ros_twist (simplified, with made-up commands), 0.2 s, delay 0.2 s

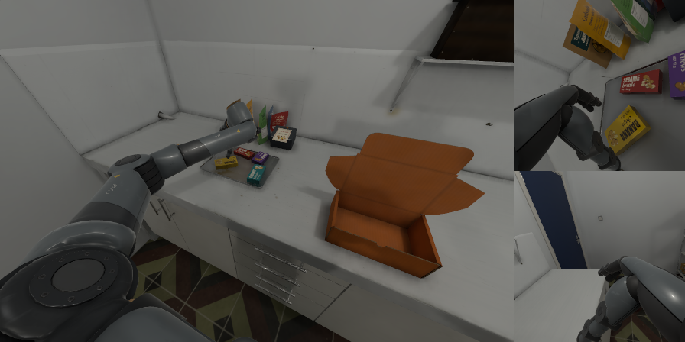R 267 -472 350, 74 -13 -66, -10 -99 9, 96, tips 17 -13 122, 29 106 123, 6 107 125, -18 107 121. L 671 432 97, -22 26 -94, -76 -66 0, 93, tips 17 8 123, 29 -101 125, 6 -102 125, -13 -40 67. Base. Head 24 40. Camera 127 35 510, 70 32 -64, 41 -91 0

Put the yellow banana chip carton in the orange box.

right_twist: {linear: {x: 0.000, y: 0.000, z: 0.000}, angular: {x: 0.00, y: 0.00, z: 0.00}}
right_gripper: {position: 0.096}
right_thumb: {thumb_x: 0.000, thumb_y: 0.000, thumb_z: 0.000}
right_index: {index_x: 0.000, index_y: 0.000, index_z: 0.000}
right_middle: {middle_x: 0.000, middle_y: 0.000, middle_z: 0.000}
right_ring: {ring_x: 0.000, ring_y: 0.000, ring_z: 0.000}
left_twist: {linear: {x: 0.006, y: 0.001, z: -0.109}, angular: {x: 0.00, y: 0.00, z: 0.00}}
left_gripper: {position: 0.079}
left_thumb: {thumb_x: 0.000, thumb_y: -0.007, thumb_z: -0.001}
left_index: {index_x: -0.002, index_y: 0.011, index_z: -0.004}
left_middle: {middle_x: 0.000, middle_y: 0.016, middle_z: 0.000}
left_ring: {ring_x: 0.000, ring_y: 0.000, ring_z: 0.000}
cmd_vel: {linear: {x: 0.000, y: 0.000}, angular: {z: 0.00}}
head: {pan: 0.00, tilt: 0.00}
